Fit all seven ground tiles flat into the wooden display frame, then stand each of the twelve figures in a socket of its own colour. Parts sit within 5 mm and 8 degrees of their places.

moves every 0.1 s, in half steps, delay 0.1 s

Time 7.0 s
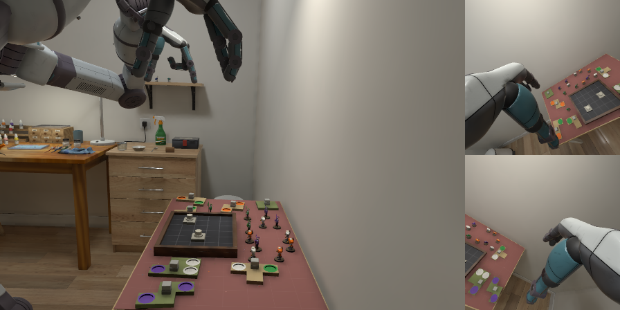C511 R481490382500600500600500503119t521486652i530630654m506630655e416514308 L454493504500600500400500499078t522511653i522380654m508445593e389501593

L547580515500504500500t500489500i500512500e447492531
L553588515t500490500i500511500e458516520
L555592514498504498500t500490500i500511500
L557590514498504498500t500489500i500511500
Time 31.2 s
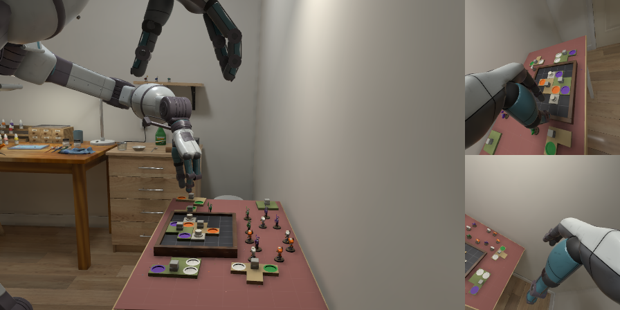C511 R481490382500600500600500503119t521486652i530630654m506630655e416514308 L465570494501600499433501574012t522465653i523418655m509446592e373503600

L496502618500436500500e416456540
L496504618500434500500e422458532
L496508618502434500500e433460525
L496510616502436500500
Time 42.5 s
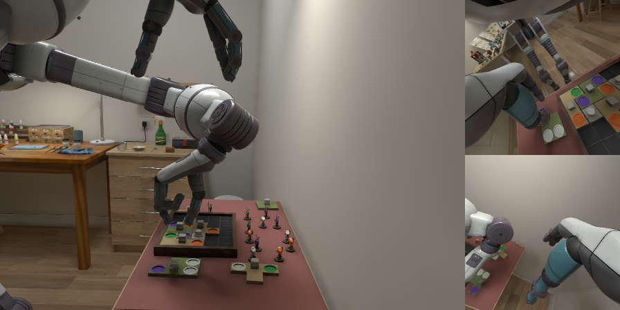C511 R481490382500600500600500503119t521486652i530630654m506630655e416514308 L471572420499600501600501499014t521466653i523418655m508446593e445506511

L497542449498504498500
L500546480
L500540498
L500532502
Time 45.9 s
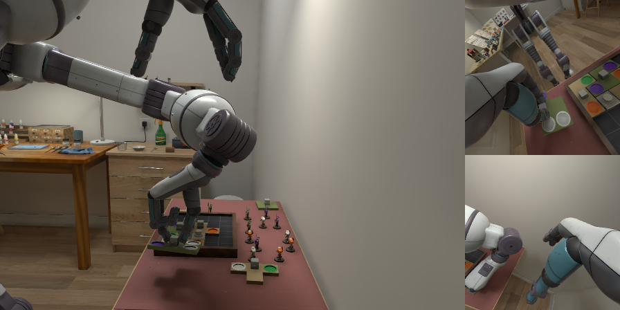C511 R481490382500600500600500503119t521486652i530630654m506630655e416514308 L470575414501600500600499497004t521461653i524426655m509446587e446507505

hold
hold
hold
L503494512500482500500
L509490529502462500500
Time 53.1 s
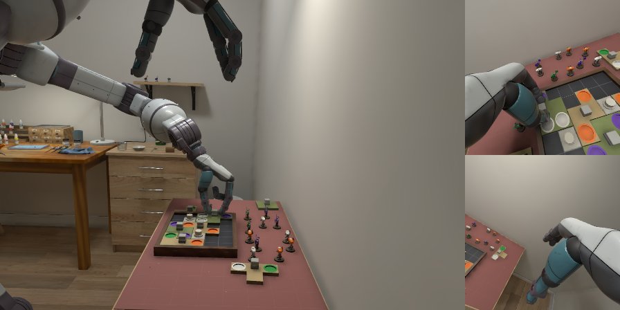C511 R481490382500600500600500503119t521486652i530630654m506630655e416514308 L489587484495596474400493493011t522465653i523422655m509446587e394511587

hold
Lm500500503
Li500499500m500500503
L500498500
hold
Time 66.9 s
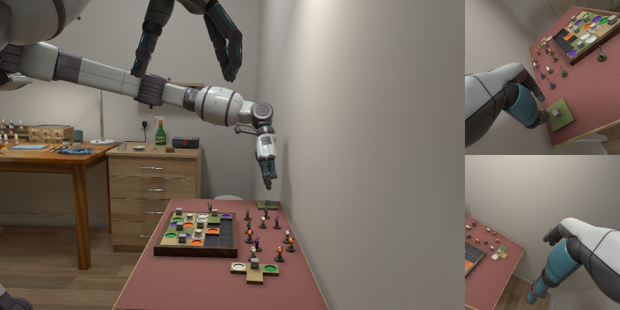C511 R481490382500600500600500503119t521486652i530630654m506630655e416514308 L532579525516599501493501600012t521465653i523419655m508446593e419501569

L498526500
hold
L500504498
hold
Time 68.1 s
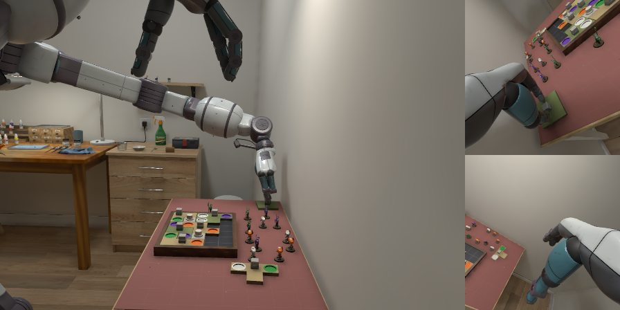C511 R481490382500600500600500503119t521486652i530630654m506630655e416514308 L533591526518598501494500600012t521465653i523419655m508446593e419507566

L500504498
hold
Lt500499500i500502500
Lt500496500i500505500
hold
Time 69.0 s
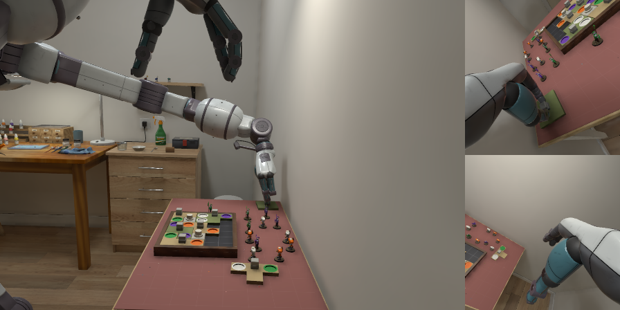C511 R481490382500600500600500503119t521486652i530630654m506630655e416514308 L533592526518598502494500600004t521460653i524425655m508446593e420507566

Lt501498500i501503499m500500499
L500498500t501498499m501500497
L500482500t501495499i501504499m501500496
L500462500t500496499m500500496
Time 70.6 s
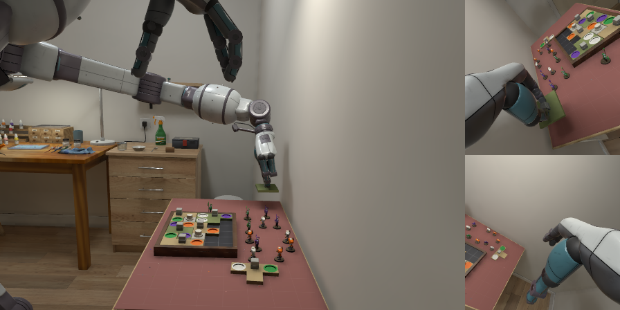C511 R481490382500600500600500503119t521486652i530630654m506630655e416514308 L530574520517598504483499598004t521460653i524426655m509446587e415498574

L455484409498450500500e472450539
L457486411498452500500e481448528
L460492418498458500500e490460515
L467494426498462498500e499466506
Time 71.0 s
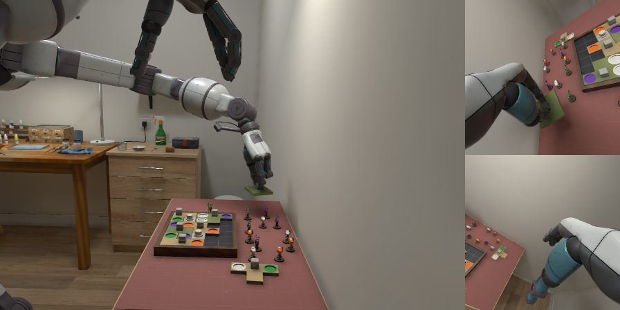C511 R481490382500600500600500503119t521486652i530630654m506630655e416514308 L521572503515599509452499587004t521460653i524426655m509446587e411488580

L467494428498462498500e502482500
L465498428498462500500e502514496
L463496426498460500500e501546492
L460500420498456500500e504578482
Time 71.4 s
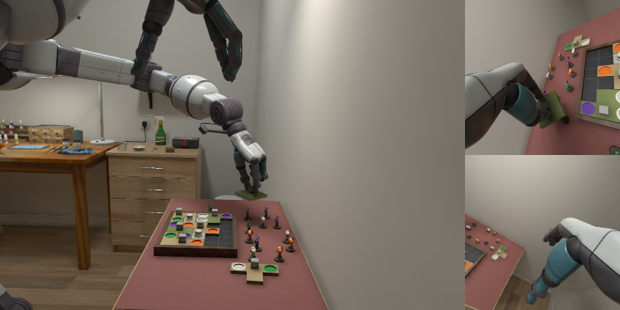C511 R481490382500600500600500503119t521486652i530630654m506630655e416514308 L514571488512599511430500571004t521460653i524426655m509446587e411490579

L457500405500448498500e516584465
L452502395500442498500
L451502389500440498500
L449506388500438498500
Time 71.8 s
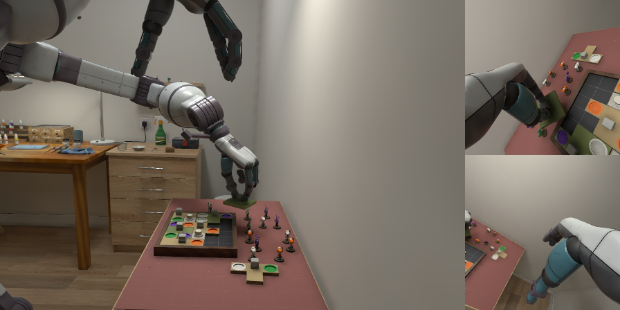C511 R481490382500600500600500503119t521486652i530630654m506630655e416514308 L505571468507599514408501539004t521460653i524426655m509446587e417504570

L447508388502438498500e565550394
L452514399502444498500t502497499e561544390
L462524418504456500500e546540402
L473540447504472500500e527538426
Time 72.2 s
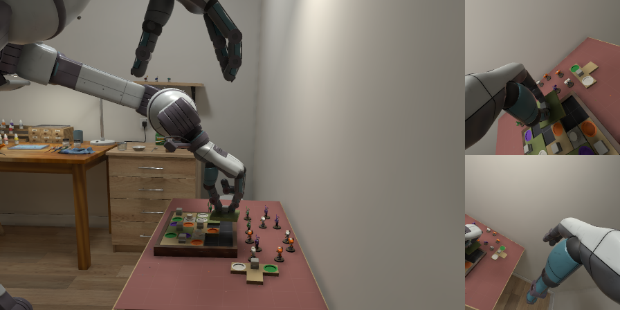C511 R481490382500600500600500503119t521486652i530630654m506630655e416514308 L496573447503599515400503502004t522460653i524426655m509446587e428514550

L486548475504486500500e510530461
L494548495e500524484
L500534502e496514496
L500522502
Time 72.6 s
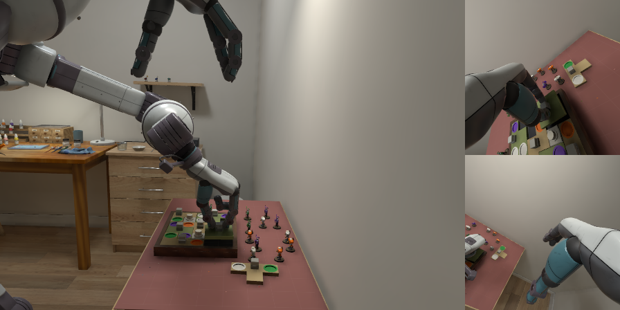C511 R481490382500600500600500503119t521486652i530630654m506630655e416514308 L494582444502599517400502495004t522460653i524426655m509446587e429519545

hold
hold
hold
L500500500
L500502500500504500500
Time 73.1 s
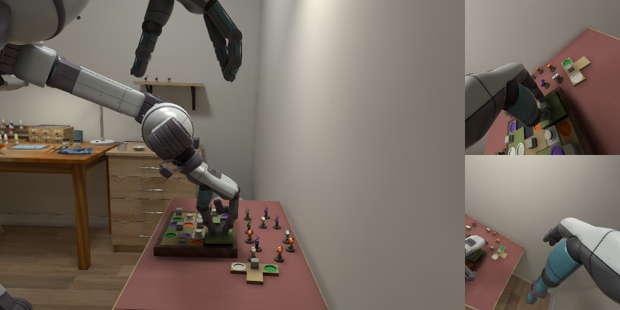C511 R481490382500600500600500503119t521486652i530630654m506630655e416514308 L494583444502599517400502495004t522460653i524426655m509446587e429520544

L500504500500510502500
L500508500500510502500
L500510502500506500500
L500512500
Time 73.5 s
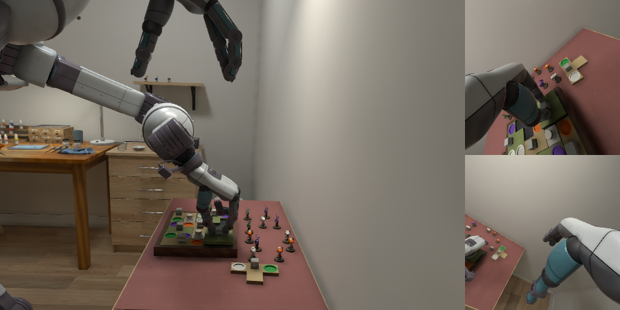C511 R481490382500600500600500503119t521486652i530630654m506630655e416514308 L494585444502599517400502501004t522460653i524426655m509446587e428520546

L500512500
L500512500
L500510502t499497500
L500506500
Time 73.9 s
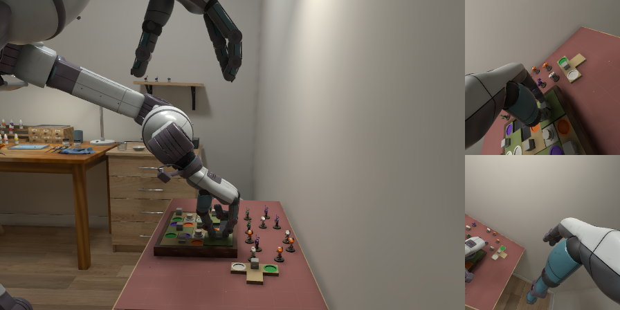C511 R481490382500600500600500503119t521486652i530630654m506630655e416514308 L494587444502599517400502501004t523460653i524426655m509446587e428521546

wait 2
Li500503499
Lt500499500i500501500
Lt500501500i500499500
hold
Lt500501500i500499500
Lt500501500i500499500
Lt500503500i500497500
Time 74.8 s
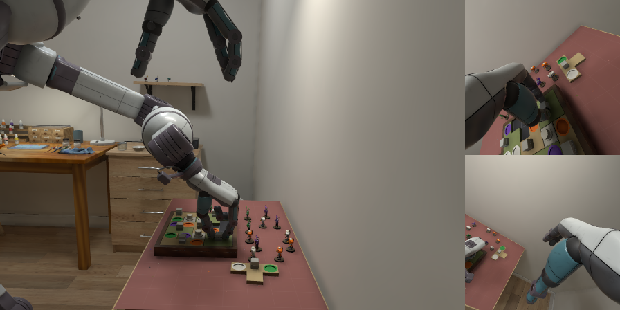C511 R481490382500600500600500503119t521486652i530630654m506630655e416514308 L494587444502599517400502501006t522462654i524425655m509446587e428521545

Lt500506500i499492500m500500502
Lt500504500m500500503
Li499495500
Li499499500m500500503
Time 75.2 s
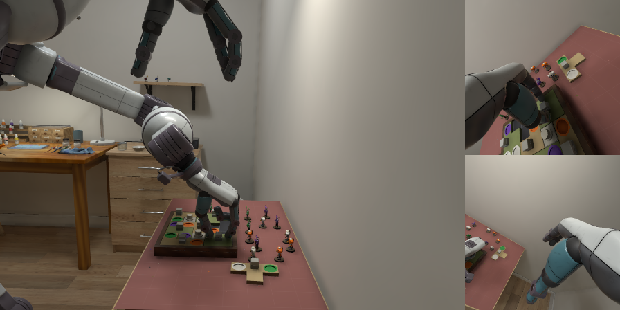C511 R481490382500600500600500503119t521486652i530630654m506630655e416514308 L494588444502599517400502501014t521466654i523417655m509446590e428521545

Lm500500503
Li500501500
hold
L500498500
hold
L500494500t500499500
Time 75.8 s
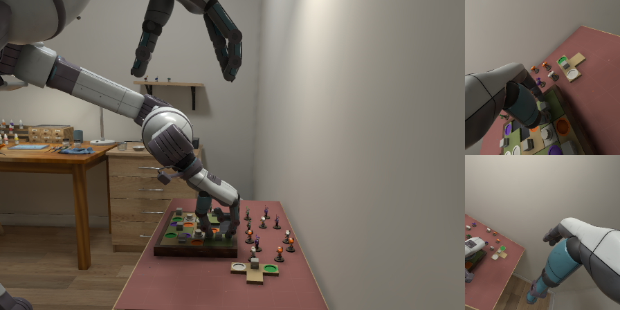C511 R481490382500600500600500503119t521486652i530630654m506630655e416514308 L494587444502599517400502501014t521466654i523418655m509446593e428521545

L500474500
L500448500e510472505
L500440500e511466507
L502448498
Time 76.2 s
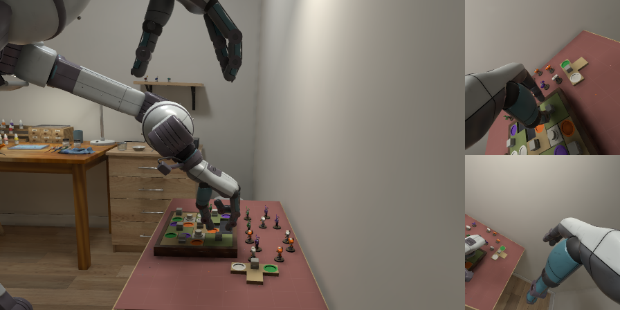C511 R481490382500600500600500503119t521486652i530630654m506630655e416514308 L494579444503599516400503501013t521466654i523418655m509446593e429517547

L516460481496500502500
L534462457492502501500
L552472439490504503500
L561482430488504503500e528494442
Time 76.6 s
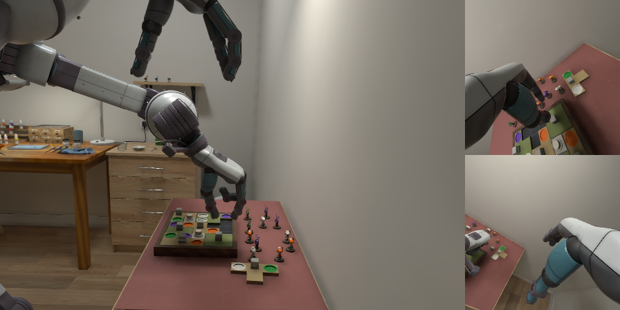C511 R481490382500600500600500503119t521486652i530630654m506630655e416514308 L500571437502599512400501502013t521466654i523418655m509446593e433515541

L564494424486502503500e526500438
L564504424484502500500e522506438
L553524437486502501500
L541536454490502499500
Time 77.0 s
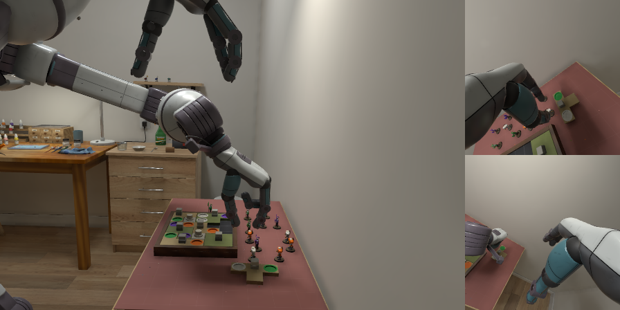C511 R481490382500600500600500503119t521486652i530630654m506630655e416514308 L513572422499600503400499504013t521465653i523418655m509446593e438516528

L521546476
L507548493
L500538500498500498500
L500528502
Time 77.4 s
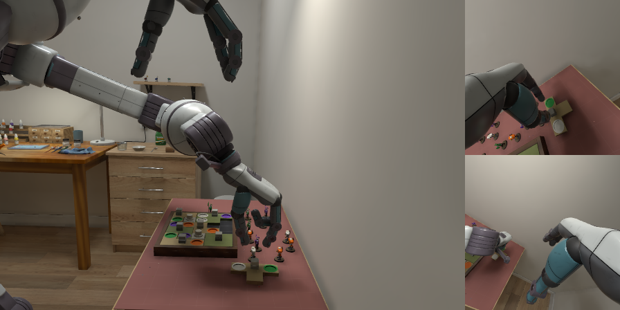C511 R481490382500600500600500503119t521486652i530630654m506630655e416514308 L515581418499600501400499504013t521465654i523418655m509446593e437521524

L500514500
L500506500
hold
hold
L500514500e500500502
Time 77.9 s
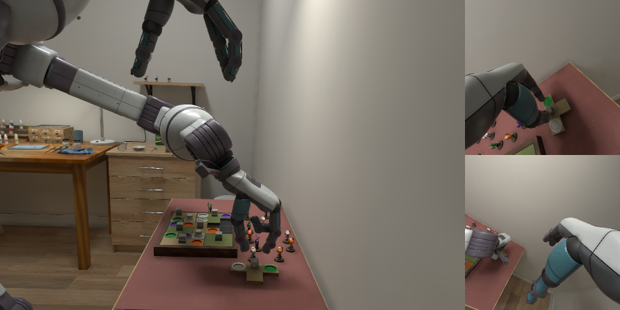C511 R481490382500600500600500503119t521486652i530630654m506630655e416514308 L515583418500600500400500505013t521465654i523418655m509446593e436522524

L500528500500502500500e498504500
L500534500
L502530500
L500526500
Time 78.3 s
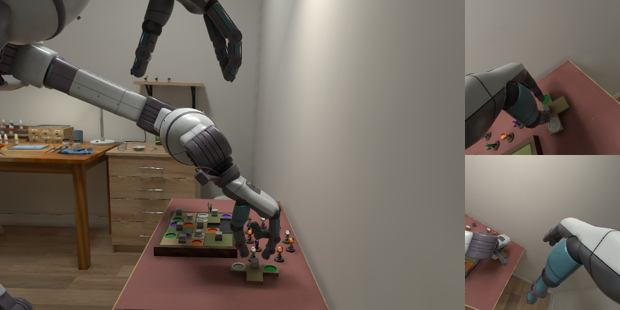C511 R481490382500600500600500503119t521486652i530630654m506630655e416514308 L515587418500600500400500505013t521465653i523418655m509446593e436523524

L500520500
L500510500
hold
hold
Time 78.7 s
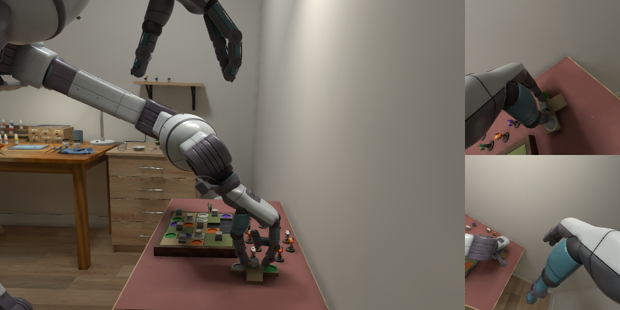C511 R481490382500600500600500503119t521486652i530630654m506630655e416514308 L515591418500600500400500505013t521465654i523418655m509446593e435525524

Lt500498500i500503500
Lt500494500i501506500
Li501506500
Lt500495500i501507500
Lt500495500i501506500
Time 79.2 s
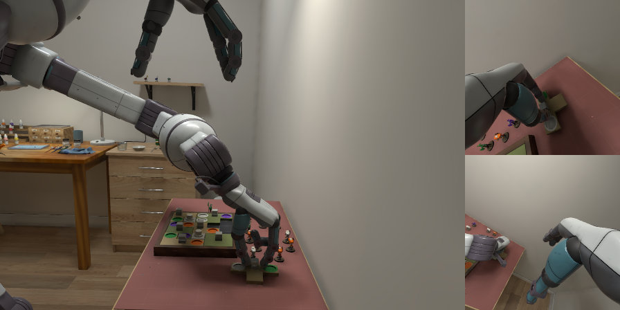C511 R481490382500600500600500503119t521486652i530630654m506630655e416514308 L515591418500600500400500505005t522461654i524424655m509446593e435525524

Lt500499499i500502499
L500498500t500497499i500503499m500500498
L500484500m500500497
L500462500t500495499i500505499m500500496
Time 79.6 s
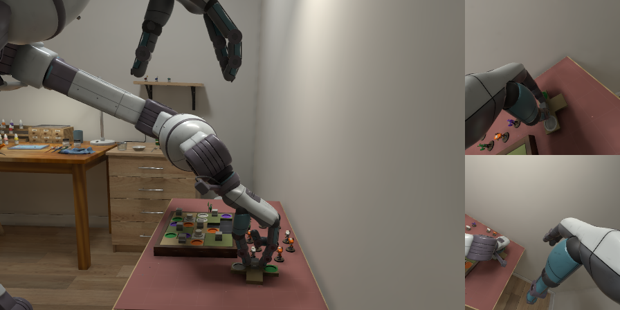C511 R481490382500600500600500503119t521486652i530630654m506630655e416514308 L515591418500600500400500505004t522460653i524425655m509446592e435524524

L500438498m500500496e511470509
L500428500e513464509
L500440500e509470507
L500460500e506480505
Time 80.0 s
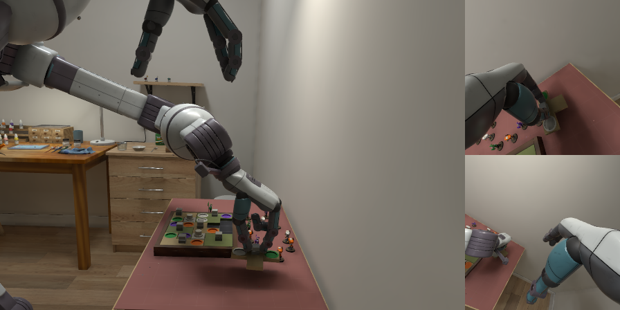C511 R481490382500600500600500503119t521486652i530630654m506630655e416514308 L516578418500600500400500505003t521460653i524426655m509446587e438518525

L498482500
hold
hold
hold
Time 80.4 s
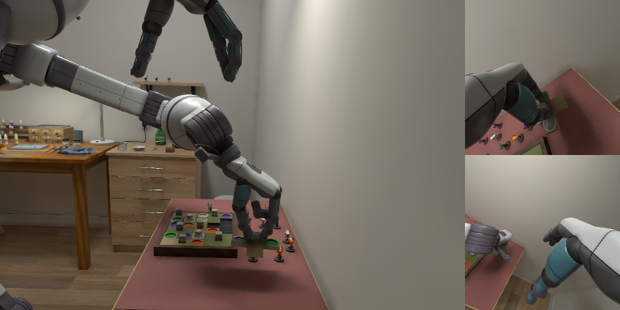C511 R481490382500600500600500503119t521486652i530630654m506630655e416514308 L515575418500600500400500505003t521460653i524426655m509446587e438517526

L494490520498520500500
L486482543498540500500
L479478566498554500500e470472603
L473482574496562502500e463466609
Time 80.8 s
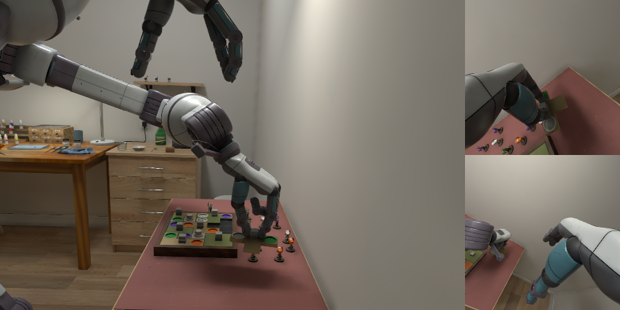C511 R481490382500600500600500503119t521486652i530630654m506630655e416514308 L513573423500600500403500523003t521460653i524426655m509446587e435514537

L472486580496566502500e459464608
L474490578496566502500e458466596
L474496578496566504500e460468582
L474498576496568504500e465462569
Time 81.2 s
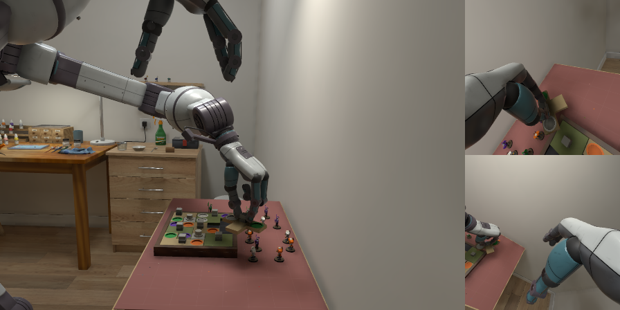C511 R481490382500600500600500503119t521486652i530630654m506630655e416514308 L508570439500600499423501564003t521460653i524426655m509446587e426507557

L474502576496566504500e470470555
L477500572496562504500e474488542
L475506572498562504500e477506528
L476510574498564504500e480514518
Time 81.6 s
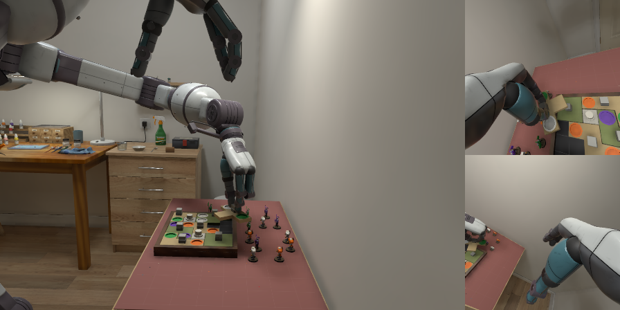C511 R481490382500600500600500503119t521486652i530630654m506630655e416514308 L502571454499600498459502591003t521460653i524426655m509446587e420504566

L479518564498558504500e487518507
L483530549498544504500e494522497
L489546527500526504500e499524492
L497554512e501522488
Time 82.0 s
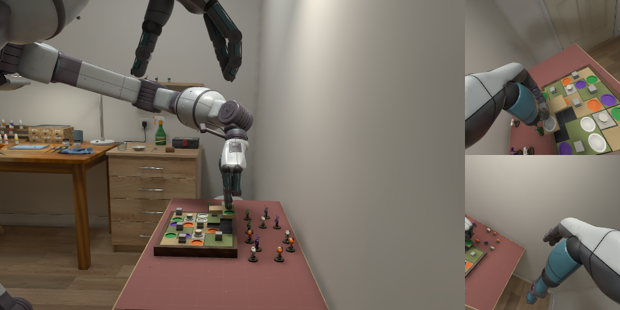C511 R481490382500600500600500503119t521486652i530630654m506630655e416514308 L498575465497600497493503600003t521460653i524426655m509446587e418508567

L500548502
L500532500
L500518500
hold
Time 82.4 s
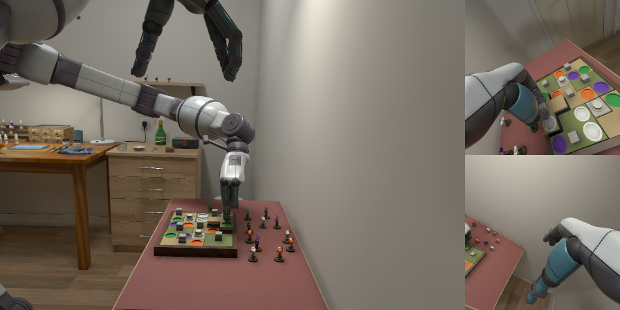C511 R481490382500600500600500503119t521486652i530630654m506630655e416514308 L498584466496600498495502600003t521460653i524426655m509446587e418511565

L500500500
hold
hold
L498502502502500502500
L498504504502498502500
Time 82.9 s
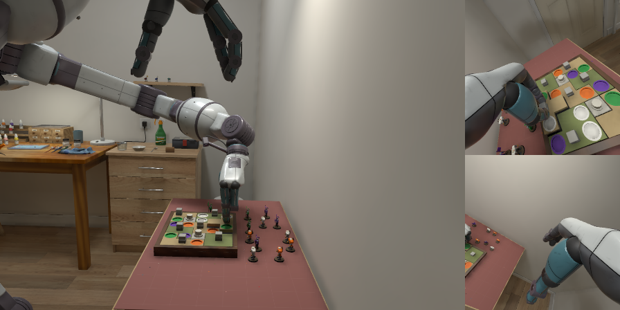C511 R481490382500600500600500503119t521486652i530630654m506630655e416514308 L498584466496600498495502600003t521460653i524426655m509446587e418511565

L498506502
L500510502
L500512500
L500514500
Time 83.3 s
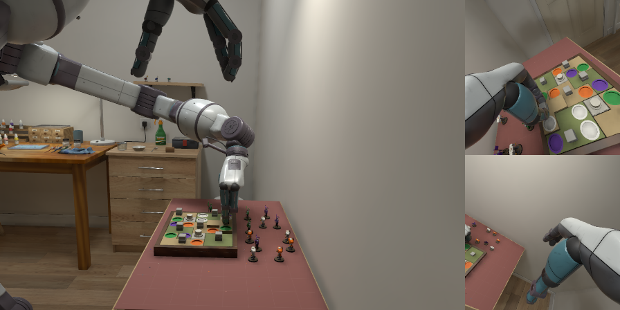C511 R481490382500600500600500503119t521486652i530630654m506630655e416514308 L498586467495600498494501600003t521460653i524426655m509446587e418512565

L500510500
L500506500
L500502500
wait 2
Lt501497499i500503499
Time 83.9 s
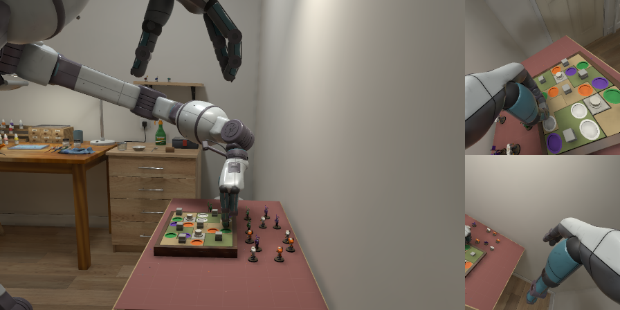C511 R481490382500600500600500503119t521486652i530630654m506630655e416514308 L498588467495600498494501600005t521461653i524425656m509446587e418513565

Lt500499500i500501500
Lt500501500i500499500
hold
Lt500501500i500499500
Lt500501500i500498500
Lt500505500i499495500
Lt500506500i499493500m500500502
Lt500504500m500500503
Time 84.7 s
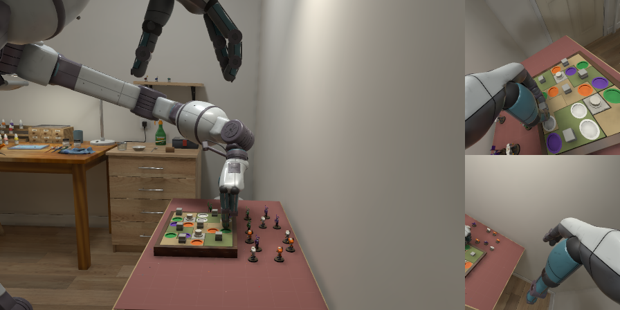C511 R481490382500600500600500503119t521486652i530630654m506630655e416514308 L498588467495600498494501600011t521465653i523420655m509446587e418513565

Li500498500
Lt501500500m500500503
Lm500500503
hold
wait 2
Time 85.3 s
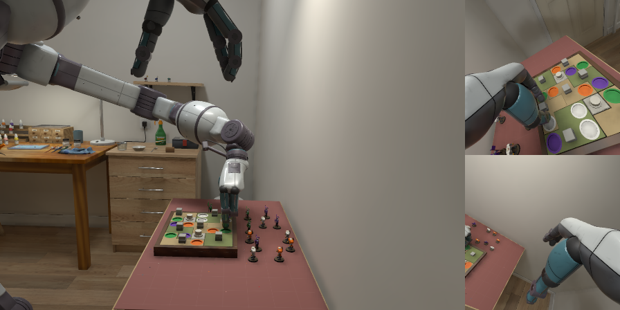C511 R481490382500600500600500503119t521486652i530630654m506630655e416514308 L498588467495600498494501600014t521466653i523418655m509446593e418513565

L500498500
L500488500
L500462500
L500444500
L500440500e505470511
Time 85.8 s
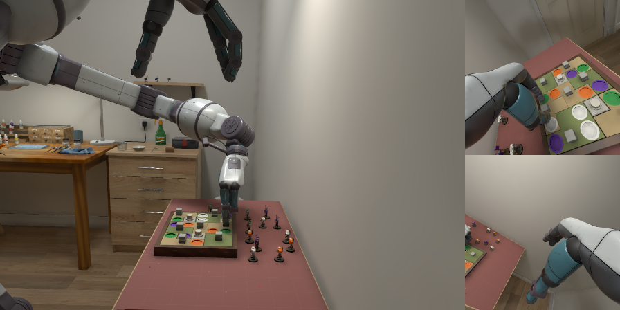C511 R481490382500600500600500503119t521486652i530630654m506630655e416514308 L498581467495600498494501600014t521466653i523418655m509446593e418510566

L504454502500492500500t500498500i500502500e501474512
L519468508498474500500e492480519
L533478515496454500500e483482526
L542484522496440498500
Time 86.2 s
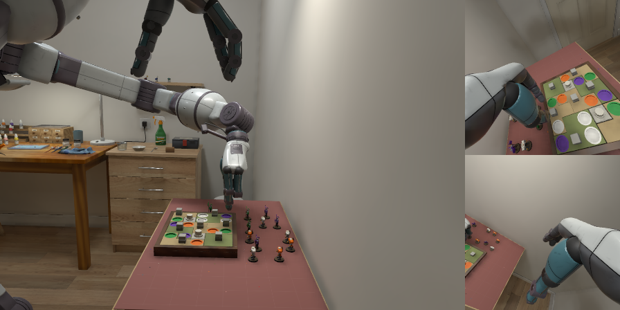C511 R481490382500600500600500503119t521486652i530630654m506630655e416514308 L501574468496600497478502597011t522464653i523420655m509446593e417506570

L546482523496432496500
L546488523497430494500
L546492521497430494500
L548496521497428494500e485516511
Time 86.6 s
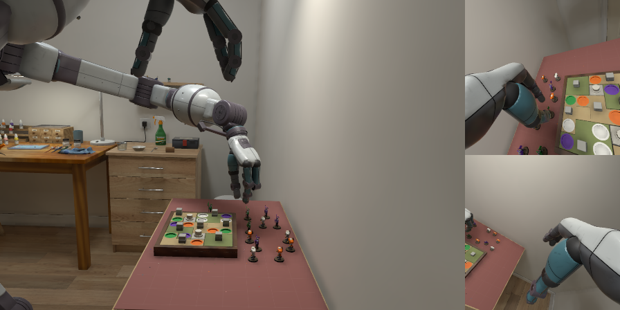C511 R481490382500600500600500503119t521486652i530630654m506630655e416514308 L511571473500600494435505576011t522464653i523420655m509446593e413502575

L550498523499428492500e490530499
L548502523501426492500
L550500521501426492500
L550504519501426492500
